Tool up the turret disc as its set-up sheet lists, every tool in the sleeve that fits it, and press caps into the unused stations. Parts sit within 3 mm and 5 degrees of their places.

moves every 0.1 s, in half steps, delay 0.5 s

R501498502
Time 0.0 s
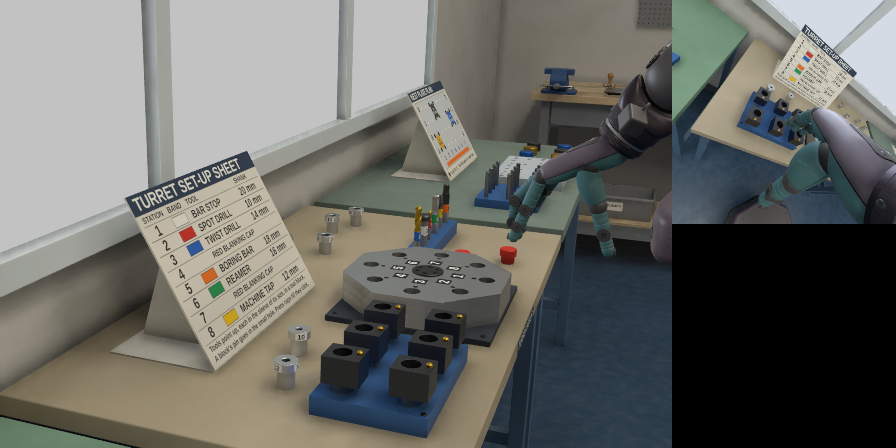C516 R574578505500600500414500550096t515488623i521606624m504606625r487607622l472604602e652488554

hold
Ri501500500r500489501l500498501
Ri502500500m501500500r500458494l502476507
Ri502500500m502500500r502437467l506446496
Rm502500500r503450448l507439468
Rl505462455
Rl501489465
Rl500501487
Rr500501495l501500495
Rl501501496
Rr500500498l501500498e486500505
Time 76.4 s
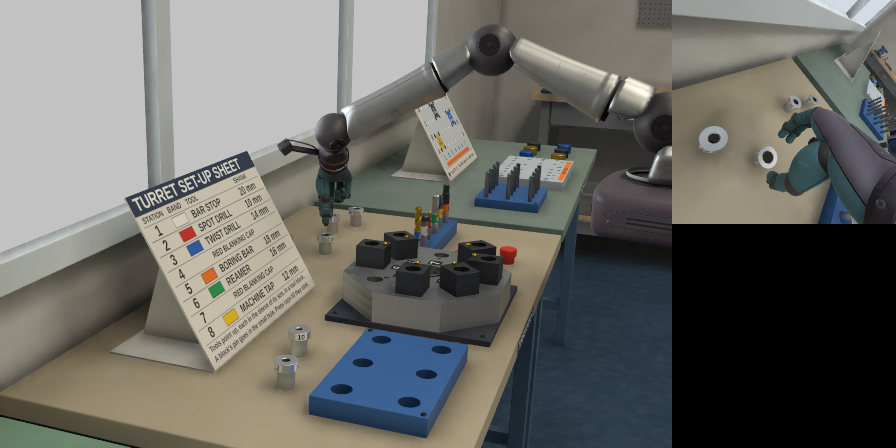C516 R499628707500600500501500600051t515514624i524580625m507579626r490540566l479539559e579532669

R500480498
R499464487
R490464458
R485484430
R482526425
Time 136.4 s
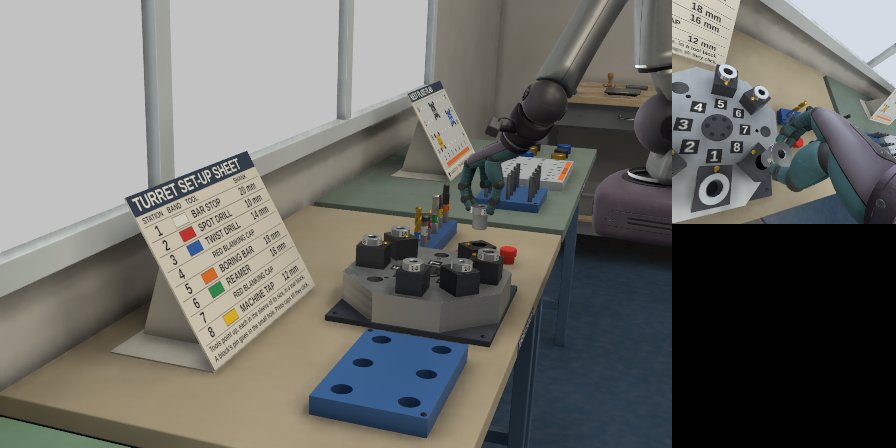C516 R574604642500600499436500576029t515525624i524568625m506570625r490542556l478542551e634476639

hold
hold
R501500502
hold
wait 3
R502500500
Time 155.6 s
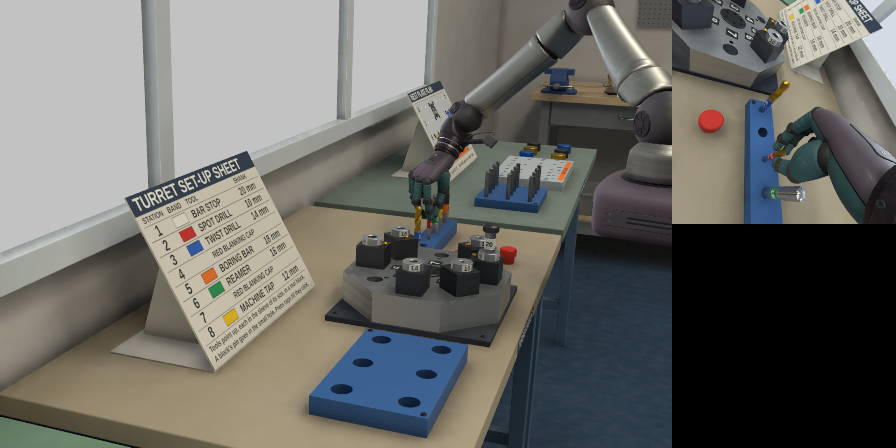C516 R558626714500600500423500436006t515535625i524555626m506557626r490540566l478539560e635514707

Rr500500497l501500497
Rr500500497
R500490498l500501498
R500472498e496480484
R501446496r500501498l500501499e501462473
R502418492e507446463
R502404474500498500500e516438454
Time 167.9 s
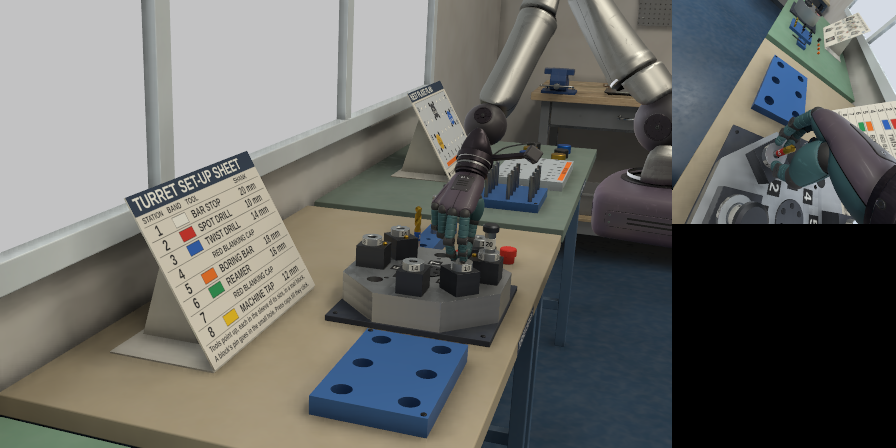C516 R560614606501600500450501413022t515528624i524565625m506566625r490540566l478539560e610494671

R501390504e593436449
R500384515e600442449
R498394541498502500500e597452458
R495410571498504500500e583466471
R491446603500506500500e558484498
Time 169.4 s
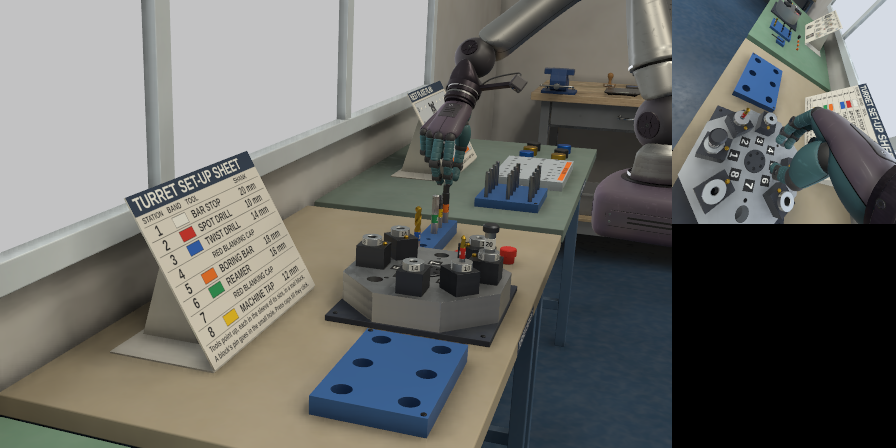C516 R556588637501600500445500417028t515526624i524568626m506569625r490540566l478539560e637481667

R484532638500508500500
R486546620500508500500
R490558597
R495564563
R498558532
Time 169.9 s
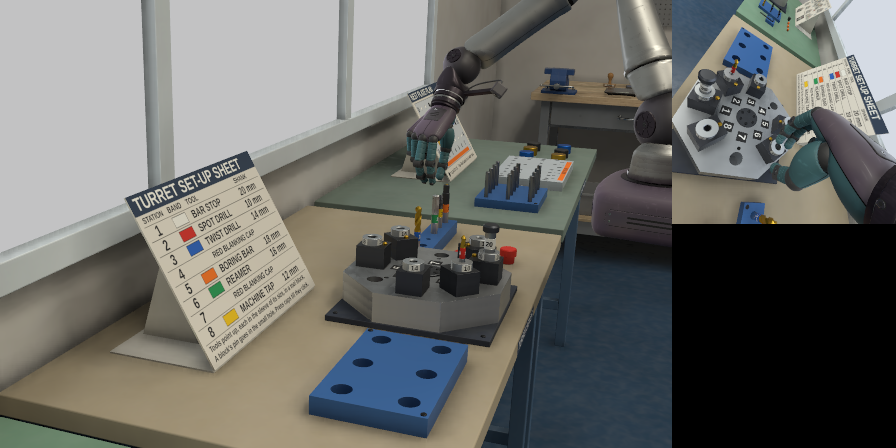C516 R553594665501600500439500421028t515526624i524568626m506569625r490540566l478539560e635488680

R501540511
hold
hold
hold
hold
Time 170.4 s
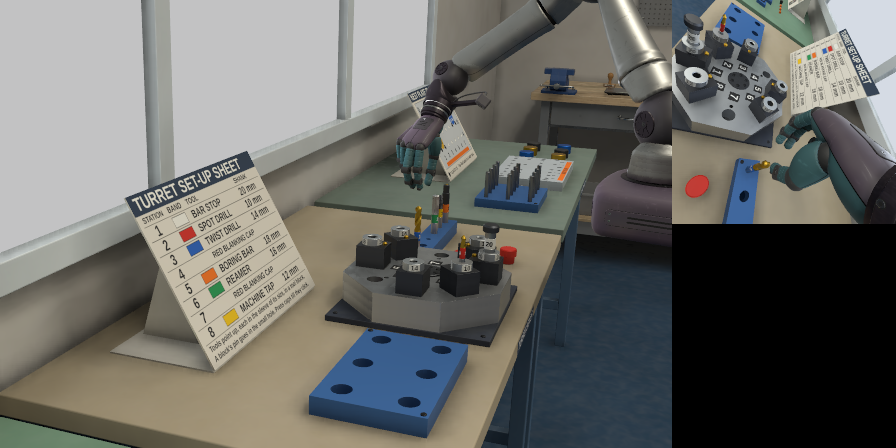C516 R550603688501600499436500423028t515526624i524568626m506569625r490540566l478539560e631498692

hold
hold
R500498498
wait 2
R499514498
R499530496
R499550496
R501560496
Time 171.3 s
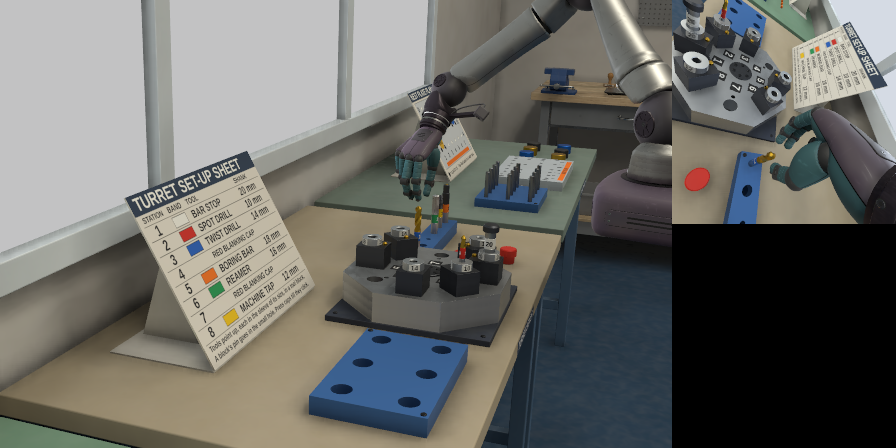C516 R550609690501600500436500423028t515526624i524568626m506569625r490540566l478539560e630501695

R502556499
R502544499t500505500i500495500m500495500
R502528499
Ri500494500m500495500
R502506499t500504500i500494500m500495500
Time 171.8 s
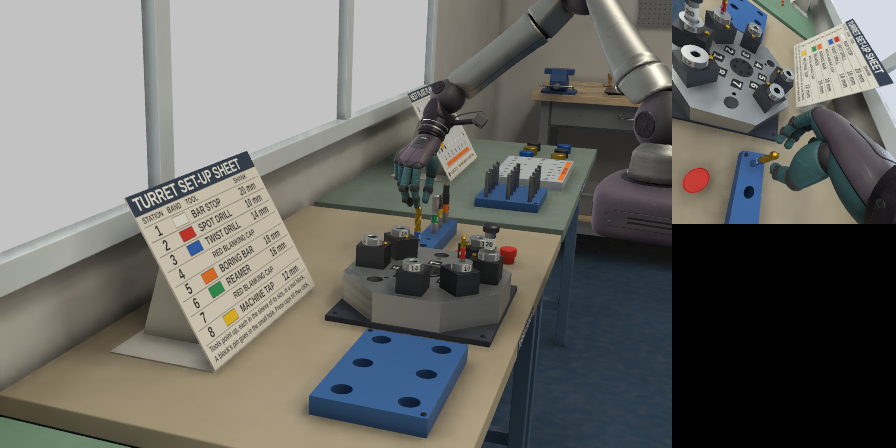C516 R549614689501600500436500423028t515526624i524568626m506569625r490540566l478539560e629503697

R502502500i500494500m500495500
R502502500t500503500i500494500m500495500
R502502500t500504500i500494500m500495500
Rt500504500i500494500m500495500
Rt499500500i500497500m500499500
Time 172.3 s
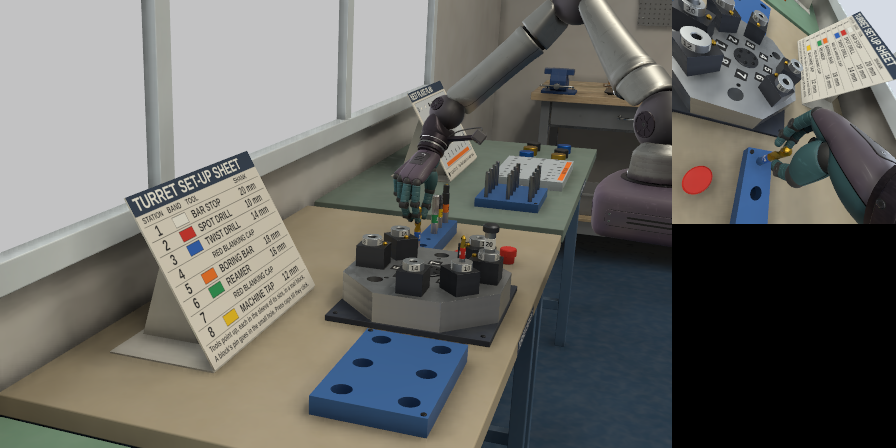C516 R549621689501600500436500423018t515530624i524562626m506563625r490540566l478539560e626508700

Rt500504499i499497499m500499499l501500499
Rt501509497i499496498m500497498r500500497l501500497
Ri499497498
Ri499496499m500496499r500500497l501500497
R502488499m500495498r500500497l500500498
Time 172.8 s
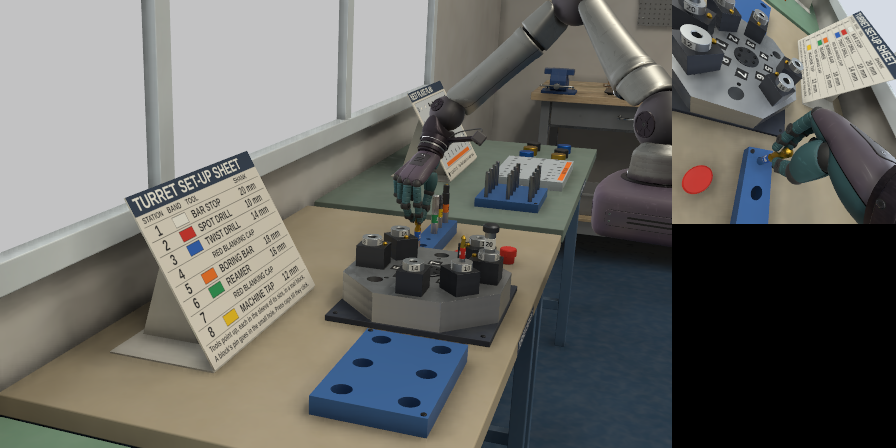C516 R549621689501600500436500423007t515533625i524554626m506557626r490540566l478539560e626509700

R502470499i499495498r500500497l500500498
R500442498r500500497l500500498
R501412496e520448460
R499392487t500509498r500501498l500501498e524436446
R497382470r500501498e526430436
R494388443l500501498
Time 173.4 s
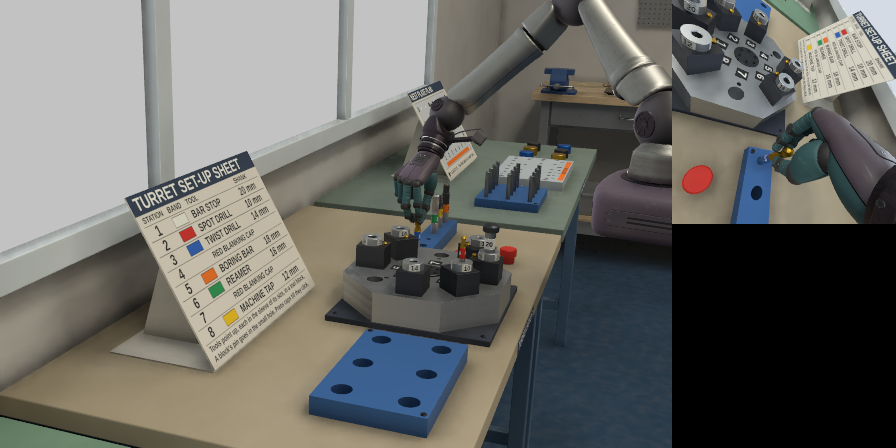C516 R549621689501600500436500423006t515535624i524554626m506557626r490540562l479539556e626509700

R491404411500500500500r499501498
R490428384
R487450365
R485464356r500502499l500501499
R484472352
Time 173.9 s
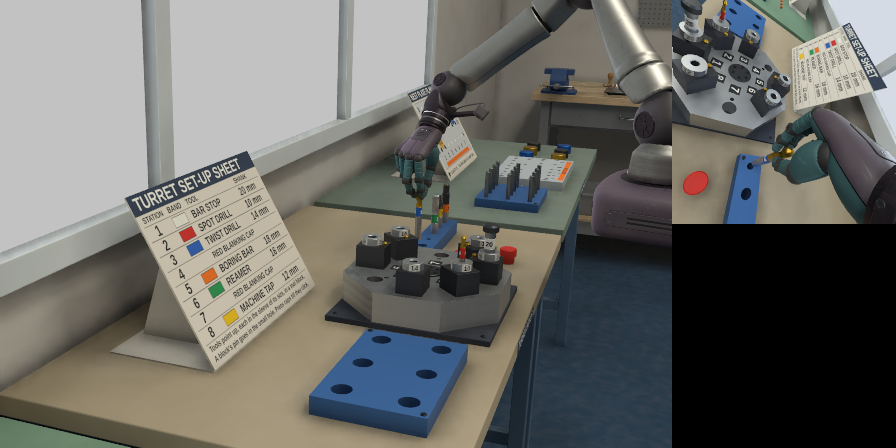C516 R549605688500600500436500423005t515535624i524553625m506557625r491541558l479540553e630499693

R486474352
R486476350
R486476350
R486476350
R486474350
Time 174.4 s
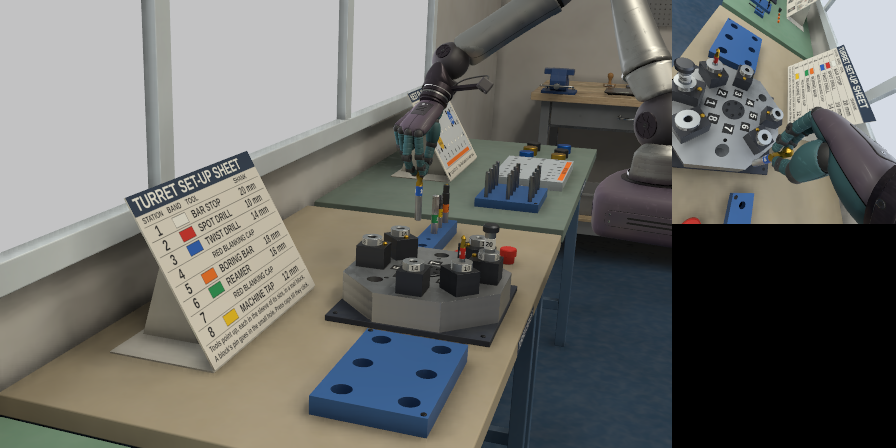C516 R546591666501600500436501423005t515535624i524553625m506557625r490542556l478541551e632488679

R486474352
R486482358
R488498369
R493518397
R496536435
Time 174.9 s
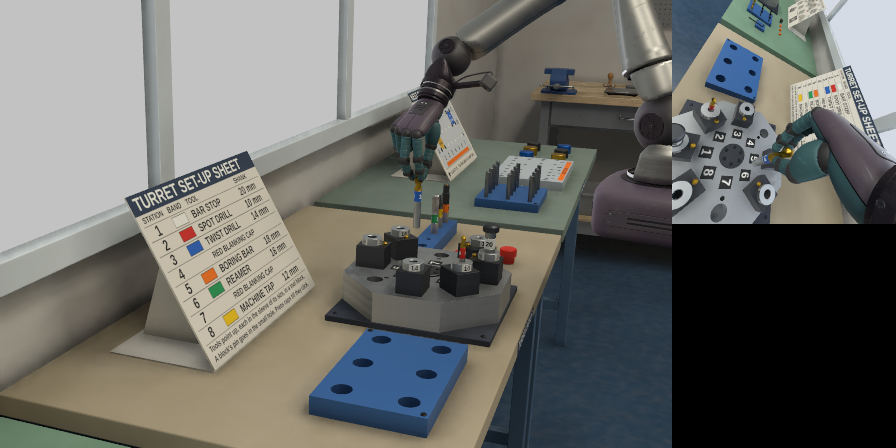C516 R543587636501600500436501423005t515535624i524553625m506557625r490543556l478542551e629483667

R500538469
R502526490
hold
R504500499500500502500
hold
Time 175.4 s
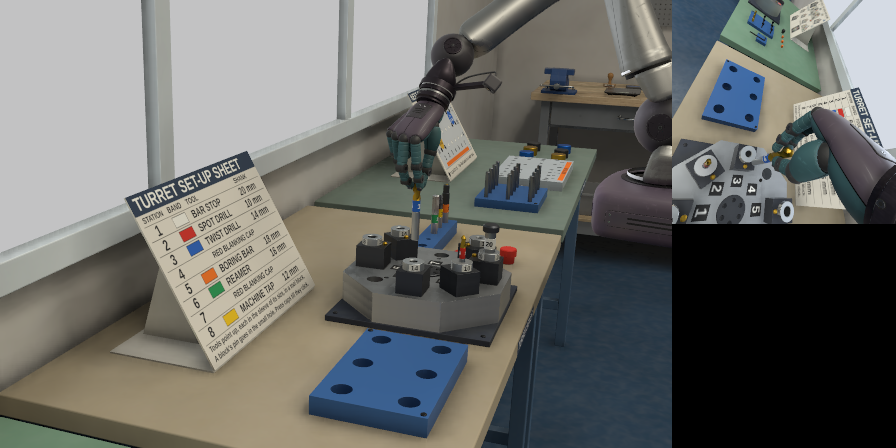C516 R539585609501600500436501423005t515535624i524553625m506557625r490543556l478542551e622482656

hold
R501500502
R501504502
R501508502
R502510500
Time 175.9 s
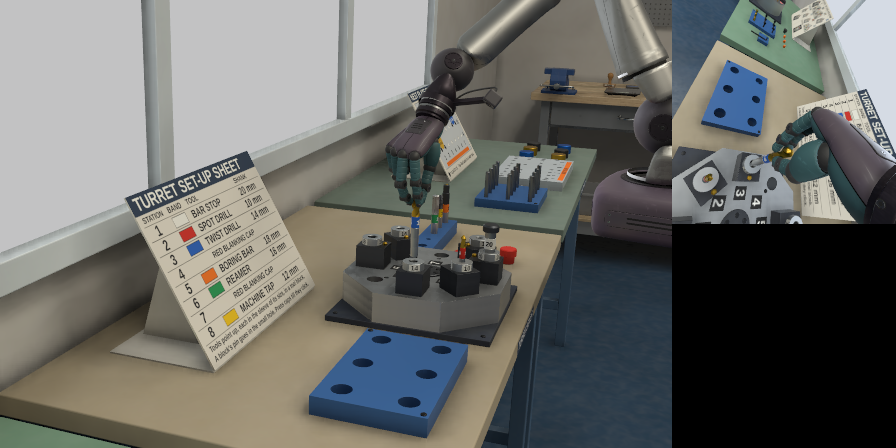C516 R539590604501600500436500423005t515535624i524553625m506557625r490543556l478542551e618484656

R504516501
R504520499
R504524499
R504528499
R504530499
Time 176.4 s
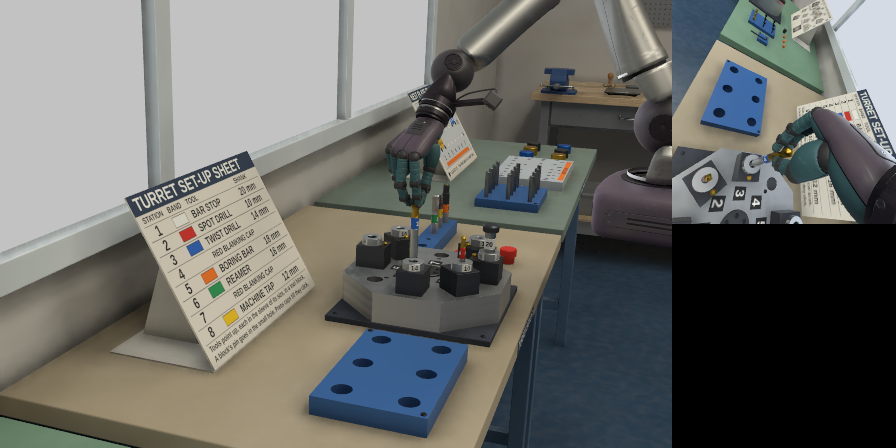C516 R539591605500600500436500424005t515535624i524553625m506557625r490543556l478542551e618484657

R504532499
R504532499
R504532499
R504528501
R502522500t501509497i499497499m500495498
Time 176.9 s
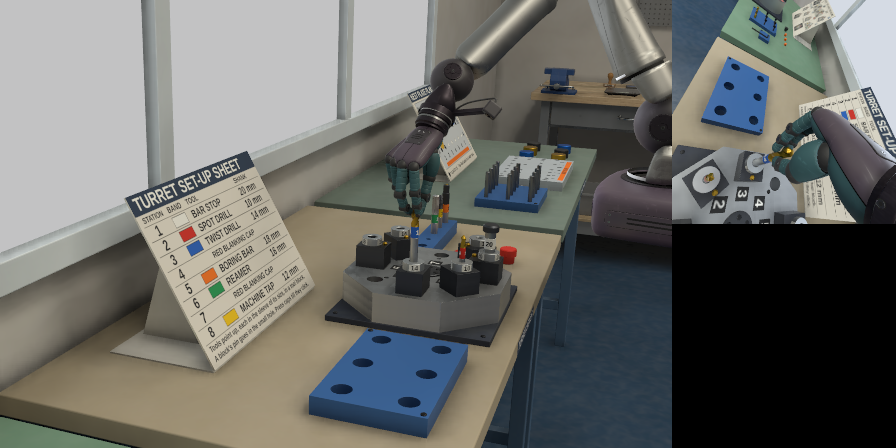C516 R539595604500600500436500423005t515535624i524553625m506557625r490543556l478542551e615486658

hold
hold
hold
R504498501
hold
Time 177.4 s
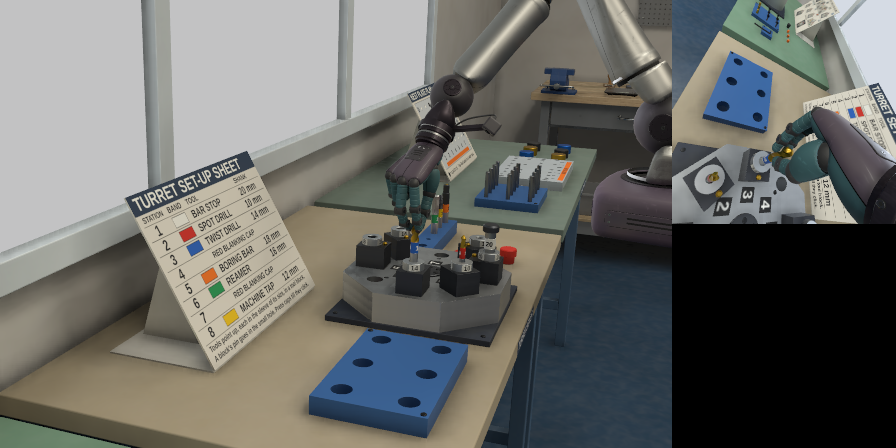C516 R539602604500600500436500423005t515535624i524553625m506557625r490543556l478542551e610490660

hold
hold
hold
R503498503
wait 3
R504498501t500506498i499497499
Rt500502500i500499500m500498500
R504496501t500499500i500501500m500501500
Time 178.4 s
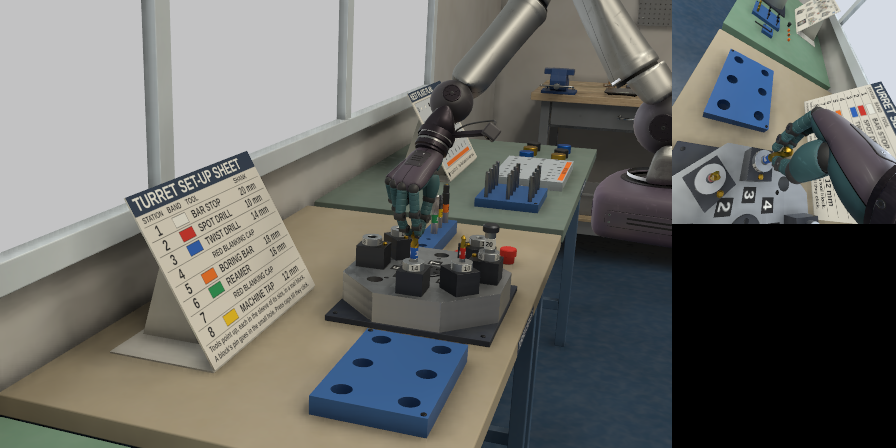C516 R539604604500600500436500423005t516535624i524554626m507557626r490543556l478542551e609491660

R504494501t500497500i500503500m500503500
R504480501t500495500i500506500m500505500
R504458501t500499500m500502500r500499502l500499501
R503430505t500494500i500510500m500507500
R505408514500502500500t499492500i499511500m500509500r500498506l501498505e565456473
R511404540500504500500t499493500r500499504l501499504e579454481
R518412568500508500500
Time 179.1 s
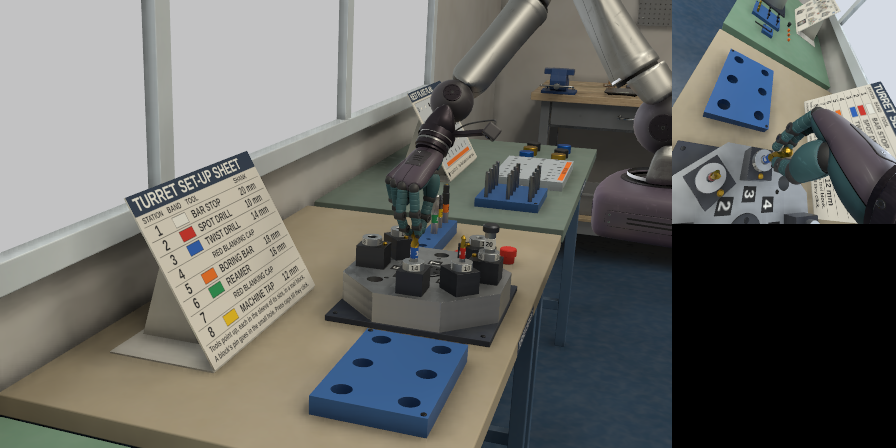C516 R540604604500600500436500423009t516533624i525555626m507558626r490543556l478542551e609490660

R524442601500510500500r500500502l500500502
R529470623500512500500
R532494636500514500500r500500502l500500502
R535504641500514500500r500500502l500500502
R535508641500514500500r500500502
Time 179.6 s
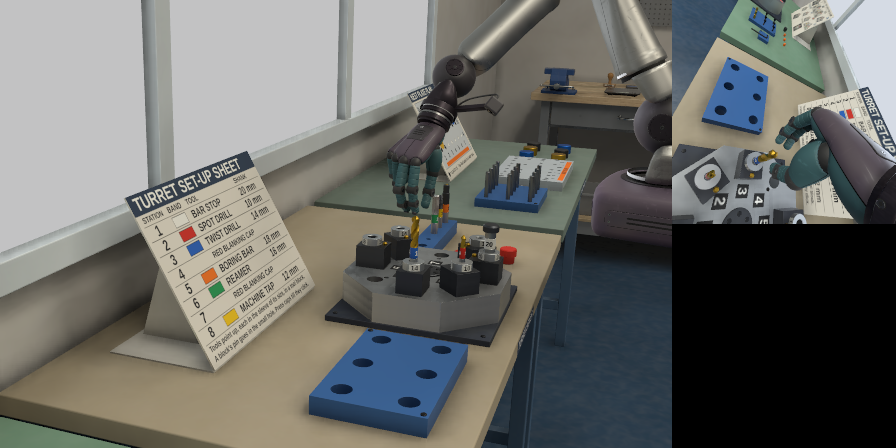C516 R540591606500600500435500424030t515525625i524569626m507569626r490541561l479540555e619484657

R537510641500514498500
R535510641500514498500r500499501l501500501
R534512643500514498500r500499501
R534510643500514500500
R534510643500514500500
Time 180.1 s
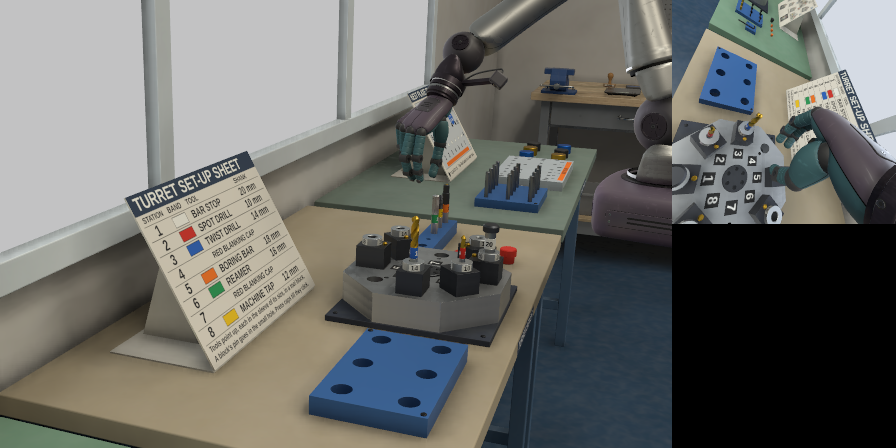C516 R545584629499600500429500430032t515523624i524570626m507570626r490541564l478540558e633480661

R537510641500516500500
R535512641500516500500
R535510641502516500500
R535512641500514500500
R535510641502514500500e508522543
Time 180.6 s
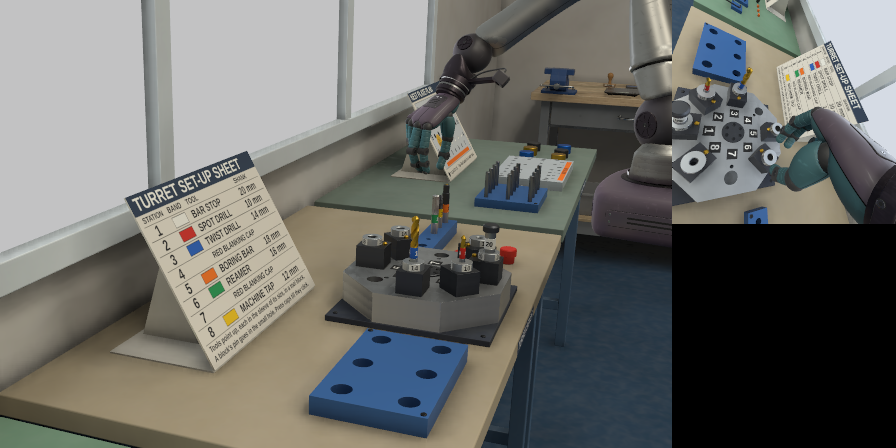C516 R551586658500600500422500437032t515523624i524570626m507570626r490540566l479540559e640481668

R535510641500514500500
R535510641500514500500
R535510641500514500500
R533512640502514500500
R533512640502516499500
